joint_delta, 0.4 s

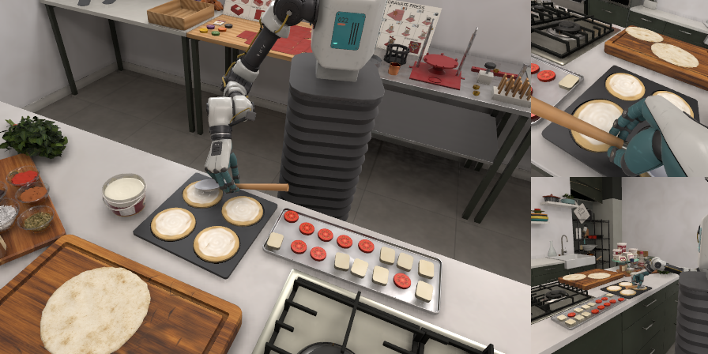R joints -7 30 119 31 -64 36, 437 -286 51, 11 40 -91, 97 -24 1, 11, tips 15 32 124, 24 58 125, 7 58 125, -10 43 56, -22 42 51. Torso joints 449. Base. Camera 1224 -161 758, -77 -4 -64, -10 99 6

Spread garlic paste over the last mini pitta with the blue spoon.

R539508567495404554489t504524491i497486494m499491496r500500500l501499500 B500500500
